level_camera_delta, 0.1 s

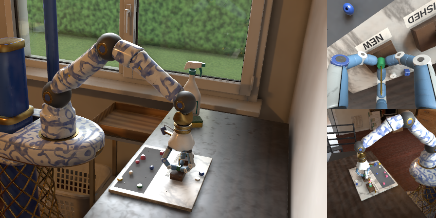R 94 694 1147, 0 100 0, 98 0 21, 17, tips 0 -18 132, 14 8 133, -14 8 133. Base. Camera 731, 2 38 93, 100 -6 0

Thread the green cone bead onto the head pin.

R500500500500500500507t500497500i504502500m496502500 B500500500
